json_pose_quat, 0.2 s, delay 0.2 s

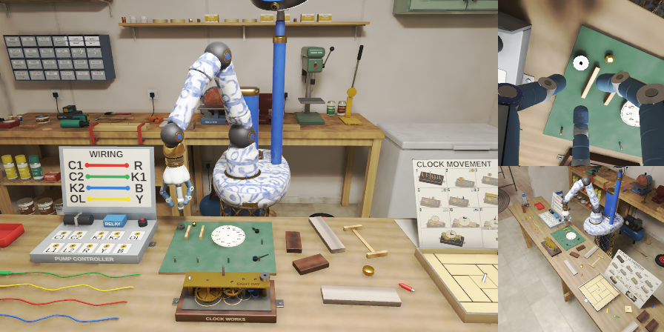R 353 -207 114, 1 0 -100, 13 99 0, 37, tips 0 -26 146, 23 13 146, -23 13 146. Base. Camera 1315 72 651, -93 -3 -38, -3 100 0
{"arm": {"position": [0.353, -0.207, 0.114], "rotation": [0.004, 0.067, 0.998, 0.001], "gripper": 0.037, "thumb": [0.000, -0.026, 0.146], "index": [0.023, 0.013, 0.146], "middle": [-0.023, 0.013, 0.146]}, "base": [0.000, 0.000, 0.000]}

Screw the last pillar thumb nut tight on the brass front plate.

{"arm": {"position": [0.349, -0.211, 0.065], "rotation": [0.002, 0.055, 0.998, -0.002]}}
